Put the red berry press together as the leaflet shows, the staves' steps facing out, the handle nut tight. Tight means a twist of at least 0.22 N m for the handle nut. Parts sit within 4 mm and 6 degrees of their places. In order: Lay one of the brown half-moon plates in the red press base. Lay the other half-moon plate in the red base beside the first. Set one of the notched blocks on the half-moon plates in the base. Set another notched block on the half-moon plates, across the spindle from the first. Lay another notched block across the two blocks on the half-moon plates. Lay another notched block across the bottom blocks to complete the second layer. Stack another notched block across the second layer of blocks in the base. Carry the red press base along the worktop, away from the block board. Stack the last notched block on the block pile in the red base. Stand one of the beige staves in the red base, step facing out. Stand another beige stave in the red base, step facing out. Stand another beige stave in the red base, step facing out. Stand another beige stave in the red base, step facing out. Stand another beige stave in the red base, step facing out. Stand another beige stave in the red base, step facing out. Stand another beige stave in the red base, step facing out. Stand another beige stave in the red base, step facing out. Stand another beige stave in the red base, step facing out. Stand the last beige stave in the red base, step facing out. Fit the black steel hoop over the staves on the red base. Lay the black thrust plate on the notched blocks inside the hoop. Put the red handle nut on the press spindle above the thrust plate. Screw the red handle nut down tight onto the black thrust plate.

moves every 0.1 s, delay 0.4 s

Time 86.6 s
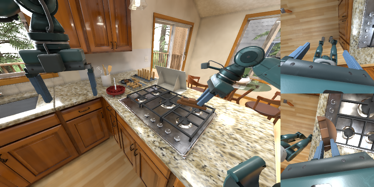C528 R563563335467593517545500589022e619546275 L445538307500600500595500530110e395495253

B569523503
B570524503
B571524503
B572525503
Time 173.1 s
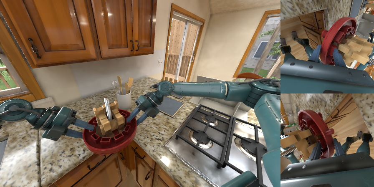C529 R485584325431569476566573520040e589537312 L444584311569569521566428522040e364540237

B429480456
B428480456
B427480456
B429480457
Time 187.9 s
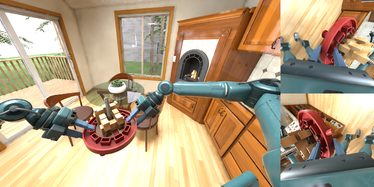C529 R485584325431569476566573520040e594537305 L444584311569569521566428522040e367540237

B545486577
B547485579
B549484583
B549484584
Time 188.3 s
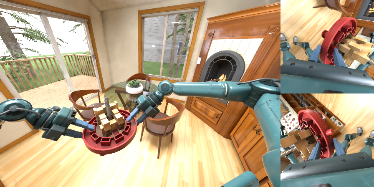C528 R485584325431569476566573521040e592537308 L444584311569569521566428522040e366540236

B550485585
B551485586
B550484585
B550484585
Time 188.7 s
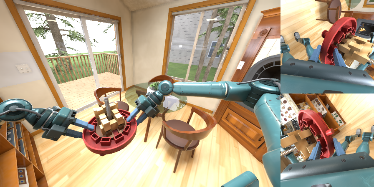C529 R485584325431569476566573520040e595536302 L444584311569569521566428522040e367540237

B549484583
B548485582
B546485579
B544486576
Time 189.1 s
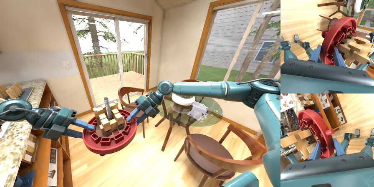C529 R485584325431569476566573520040e595536302 L444584311569569521566428522040e367540237

B543486573
B540487568
B536488562
B534488558
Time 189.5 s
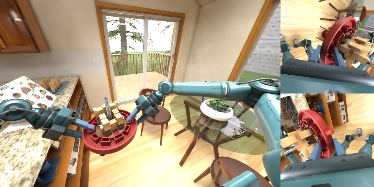C529 R485584325431569476566573520040e595536303 L444584311569569521566428522040e367540237

B531489553
B527491546
B523492539
B518493533
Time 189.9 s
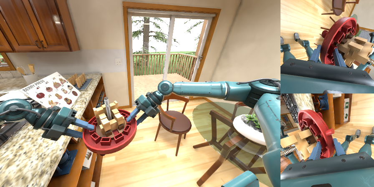C529 R485584325431569476566573520040e594536304 L444584311569569521566428522040e367540237

B514494526
B511496519
B507497511
hold
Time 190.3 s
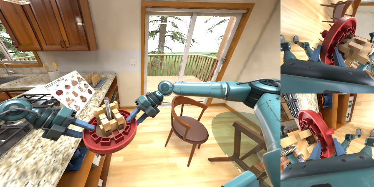C529 R485584325431569476566573520040e594536306 L444584311569569521566428522040e367540236

hold
hold
hold
hold
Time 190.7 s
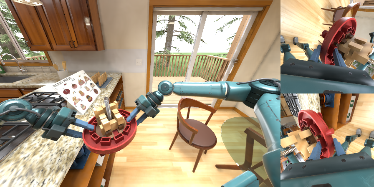C529 R485584325431569476566573520040e593536308 L444584311569569521566428522040e367540235

hold
hold
R501498497500500500500 L501498497500500500500
B501499501
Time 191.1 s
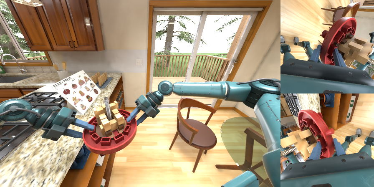C528 R485584325431569476566573520040e593537308 L444584311569569521566428522040e367540236

B504497505
B508493511
B512489518
R502485501 L499485500 B515485523
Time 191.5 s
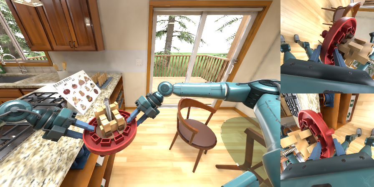C528 R485586324432569475566573519040e593537309 L444586311569570520566428523041e366540236

B519482528
B523479533
L499492498501500500500 B527477539
L499493499 B530474543
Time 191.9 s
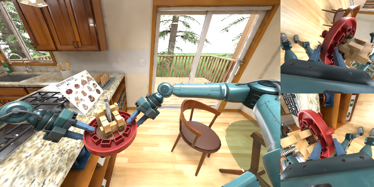C528 R485586324432569476566572520040e593537307 L444586311569570520566428523041e366541236

B533472547
B535470550
B537468554
R502493499 B539466557
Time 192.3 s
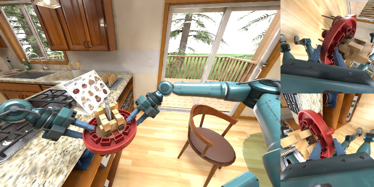C528 R485584324432569476566572520040e593537305 L444584311569570520566428522041e366540236

B542464559
B543464560
B544463562
B543463562
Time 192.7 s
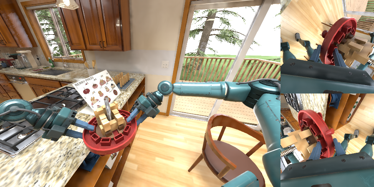C528 R485584325432569476566572520040e592537309 L444584311569570521566428522041e366540236

B544463563
B543464562
B543464561
B542464559
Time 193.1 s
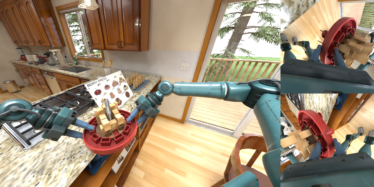C529 R485584325432569476566573520040e593537303 L444584311569570521566428522041e366540236

B541465558
B539467555
B536468552
B534470549
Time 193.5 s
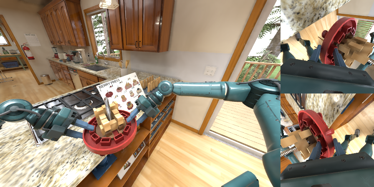C529 R485584325432569476566573520040e593537304 L444584311569570521566428522041e366540236

B531473545
B528476540
B525478536
B521481531
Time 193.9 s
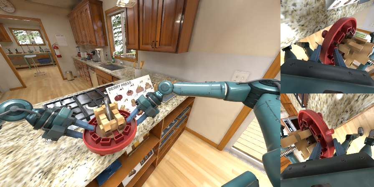C529 R485584324432569476566573520040e593537304 L444584311569570521566428522041e366540236

B517484526
B514487520
B510491515
B506494509
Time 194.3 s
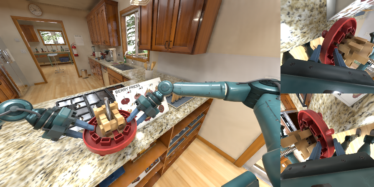C529 R485584324432569476566573520040e593537306 L444584311569570520566428522041e366540236

hold
hold
hold
hold
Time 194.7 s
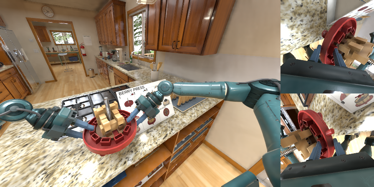C529 R485584324432569476566573520040e593537307 L444584311569570520566428522041e366540236

hold
R499496499 L495496498
R494498499 L491498498
R490503499500501500500 L486503500500501500500
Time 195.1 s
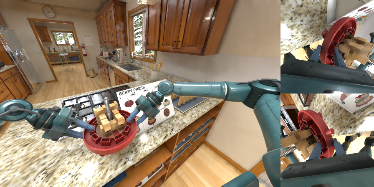C528 R485584324432569476566573520040e593537308 L444584311569570520566428522040e367540236

R488508500500502500500 L484507502500502500500
R489516499500504500500 L484516503500503500500
R490522499501505500500 L485521503501504501500
R492526498501505500500e492505505 L486525504501505501500
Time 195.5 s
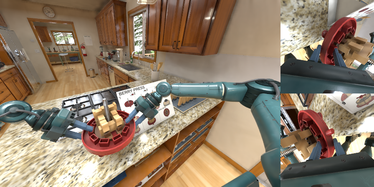C528 R483586325432569476566573520040e591537309 L441586311569569520566428522041e366541235

R493528497501505500500e492506505 L488527503500505501500
R496529497500505500500e490510506 L490529502500505501500e501505505
R498529498500504500500e490512505 L493529501500504501500e504513508
R499529499e491514505 L495528500e504518506
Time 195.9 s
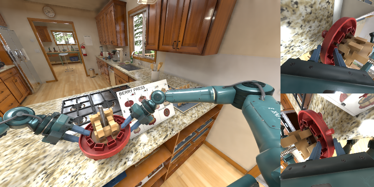C528 R477598325430569481567573516040e586540313 L434598314570569516567428518041e367547237

R500526500e492514504 L497526499e504515505
R502520499501501500500e494513502 L498520498501500500500e503509504
R503514499e496510501 L499514498e503508505
R503509499e497507501 L499508498e502505503
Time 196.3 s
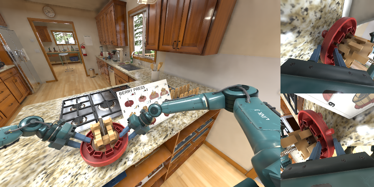C529 R474611324429569484568573512040e582544315 L431612315571570512568428514041e368552240

R503505499e497505501 L499504497e501503502
R503501499e498503501 L499500497e501502501
R503501500e499502500 L499500498
R503503500e496503501 L498503498
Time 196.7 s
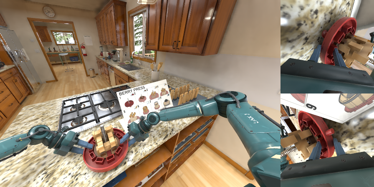C529 R474624324429569484568573512040e579552316 L431624316571569512568428514041e370559242

R504506500e498504500 L497506498e501510498
R506509500e500506499 L495509497e501515496
R508512501e502508498 L493512497e501515495
Re502508498 Le501511497
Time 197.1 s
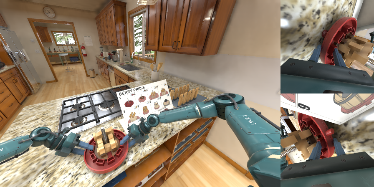C528 R473625325429568484567573513040e579553317 L431625316571570512568428513041e370560243

hold
hold
R507517500499501497512 L494518497498500502512
hold
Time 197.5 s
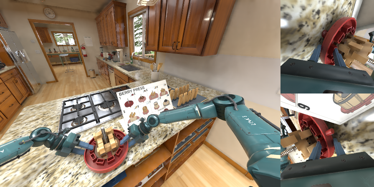C528 R473626325428567485566574513041e578555318 L430626317572568513567427513041e370564243

hold
hold
R507509500 L494509497
R514502501498500497500 L488502495
R520496503 L482496494
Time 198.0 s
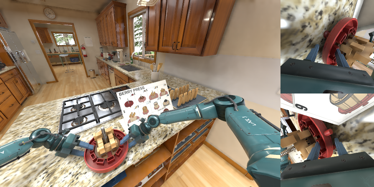C528 R474627326428568486566574513054e579555317 L429627317572568513567427513054e370565243

R522493502 L479491494
R526491502500502497500 L480487490499499503500
R530487502500503498500e525483487 L484478487499499504500
R543484505501508496500e534479479 L478470482498498508500
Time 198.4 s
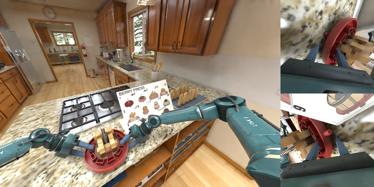C528 R475626325427567485566574513054e581555316 L429626316572568512567427513055e370565241

R554483507503516494500 L470463477497496513500
R561483509504522492500 L464460473495495517500
R564484510503525490500e545493452 L462460471494494519500
R566485512502528488500 L460461471494493521500
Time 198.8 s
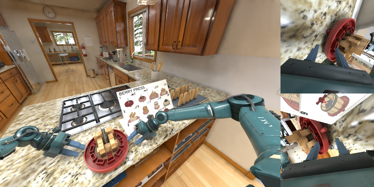C528 R486621327429569487568572511052e590550311 L421619313569571513569429514053e367560235

R568486512502531486500 L458461470493493522500
R569487512501533485500 L458461469492493521500
R570487511499535485500 L458462468491493520500
R572488511497536484500 L457462468491494520500
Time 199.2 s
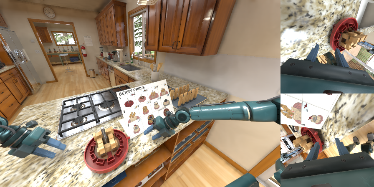C528 R510613331437577510576564494052e609544295 L407603303551585513582448523053e363549223

R572488509496536484500 L457462468492495518500
R572488508494536484500 L460465469493496514500
R572487507492536485500 L465471472495497509500
R572487506491535487500e499502500 L473480478496498505500
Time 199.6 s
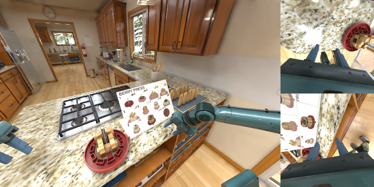C528 R539607336465586536576549458052e620547274 L389586290521597508590477536053e362542213

R571488504490533488500e499502502 L481491485e500500491
R571488504489532490500e498500505 L489498492e501499493
R569487504488530491500 L496500497
R569488503489527493500
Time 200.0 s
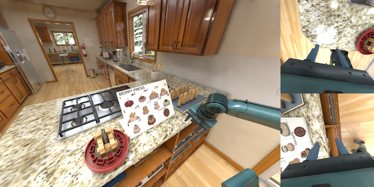C528 R573600340508593535548528417052e623549268 L371570276500600500590500543053e362540206

R568489503490524494500
R564491503492519496500
R558493505495511497500
R546497505497505498500
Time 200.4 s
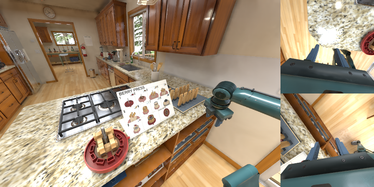C528 R603594341531594512508510401052e622548270 L367569273499600498590502544053e362540204

R531501504499501499500
R518503503
R508502501
hold
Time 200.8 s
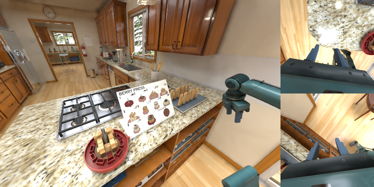C528 R626591343536593496486501401052e621547271 L367569273499600498590502544053e362540204

hold
hold
B499499501
B499496504
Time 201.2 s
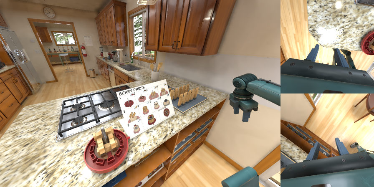C528 R635592344536593494485500401052e621547272 L367569273499600498590502544053e362540204

B499493507
B499490510
B498488513
B498486516
B497483518
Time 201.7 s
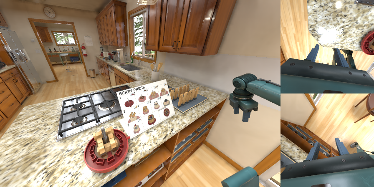C528 R635592344537593495485500401052e622547272 L368569273499600498590502544053e362540204

B497480520
B497477523
B497475526
B496473529
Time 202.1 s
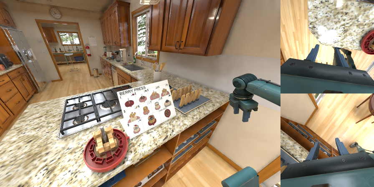C528 R635592344537593494485500401052e621547272 L367569273499600498590502544053e362540204

B496471531
B496469532
B496467534
B495466536
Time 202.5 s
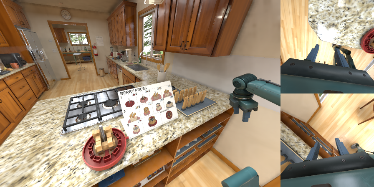C528 R635592344537593494485500401052e621547272 L367569273499600498590502544053e362540204

B495464538
B495463539
B495462540
B495461541
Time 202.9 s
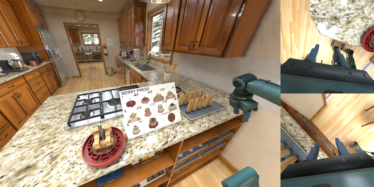C528 R635592344537593494485500401052e621547272 L367569273499600498590502544053e362540204

B495460541
B495459542
B495459542
B495459543
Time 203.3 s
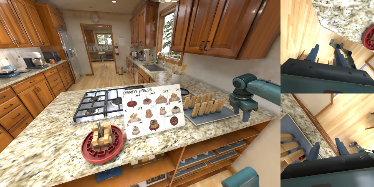C528 R635592344537593494485500401052e623547274 L367569273499600498590502544053e364540202

B495459543
B495459543
B495460542
B495461541
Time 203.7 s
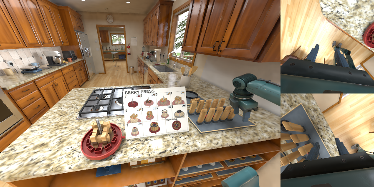C528 R635592344537593494485500401052e621547272 L367569273499600498590502544053e362540204

B495461541
B495462540
B495463538
B495465537
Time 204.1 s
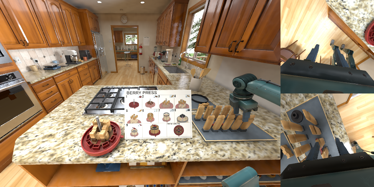C528 R635592344537593494485500401052e621547272 L367569273499600498590502544053e362540204

B495467535
B496468534
B496469532
B496471530
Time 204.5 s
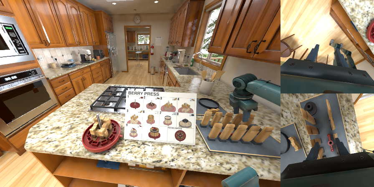C528 R635592344537593494485500401052e621547272 L367569273499600498590502544053e362540204

B496473528
B496476525
B497478523
B497481521
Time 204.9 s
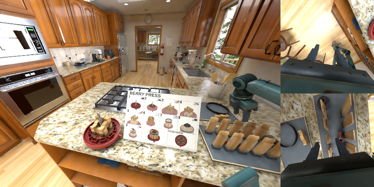C528 R635592344537593494485500401052e621547272 L367569273499600498590502544053e362540204

B498483518
B498486514
B498488512
B498491509
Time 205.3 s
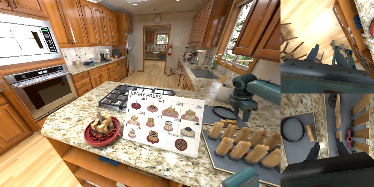C528 R635592344537593494485500401052e621547272 L367569273499600498590502544053e362540204

B499494506
B500497503
hold
hold
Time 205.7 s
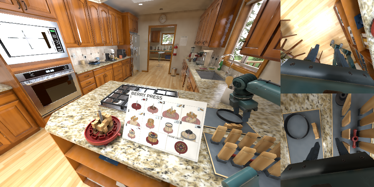C528 R635592344537593494485500401052e621547272 L367569273499600498590502544053e362540204

hold
hold
hold
R502498502
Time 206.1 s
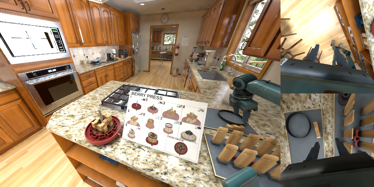C528 R635592344537593494485500401052e621547272 L367569273499600498590502544053e362540204

R505498505
R508507510
R512519515500500500494
R516531519
R518540521500499499493
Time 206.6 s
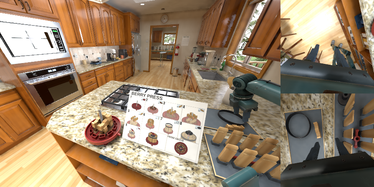C528 R635591344537593494485500401052e621546272 L367569273499600498590502544053e362540204

R516543519
R514540516
R510533511
R505524506
